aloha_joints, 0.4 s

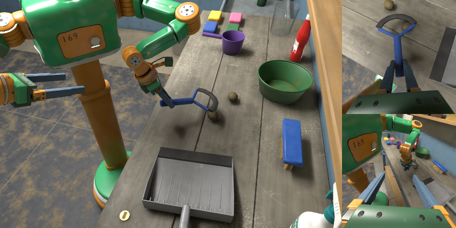R joints 67 55 -47 94 -42 90 -66, 316 -73 300, -29 84 -45, 94 35 5, 80. L joints 89 38 -111 129 70 -100 -9, 301 213 88, 11 44 -89, 98 -21 2, 23. Torso joints 887. Camera 878 -62 691, -62 30 -72, 47 88 -4
[1.556, 0.665, -1.938, 2.243, 1.220, -1.749, -0.154, 0.28, 1.168, 0.957, -0.820, 1.644, -0.728, 1.573, -1.160, 1.00, 0.887]

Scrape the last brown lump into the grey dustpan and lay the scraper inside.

[1.573, 0.636, -1.947, 2.244, 1.152, -1.724, -0.276, 0.00, 1.168, 0.957, -0.820, 1.644, -0.728, 1.573, -1.160, 1.00, 0.887]
